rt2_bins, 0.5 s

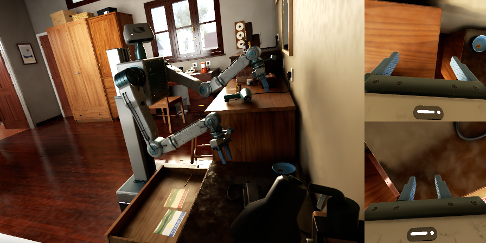R 589 -304 140, 25 -11 -96, -40 -92 0, 40. L 788 42 412, 29 0 -96, 0 -100 0, 110. Camera 789 -1286 678, -36 88 -30, 93 33 -16

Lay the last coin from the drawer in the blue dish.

0 33 125 108 139 149 70 162 128 128 128 128 128 128 0
